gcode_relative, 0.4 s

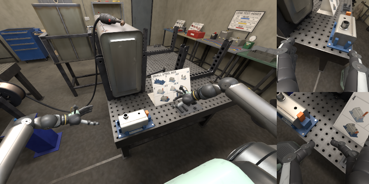R 500 -435 213, 51 39 -77, 66 -75 6, 38, tips 0 -29 145, 23 103 129, 0 27 147, -23 101 131. L 626 121 158, 23 -85 -47, -96 -27 1, 126, tips 0 76 145, 23 -74 147, 0 -74 147, -23 -74 147. Base. Head -20 41. Camera 133 -30 738, 70 -26 -66, -34 -94 0

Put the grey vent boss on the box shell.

T1 G91 G1 X-14.9 Y-87.2 Z-32.4 A-3.4 B-3.4 C-14.7 S38.5
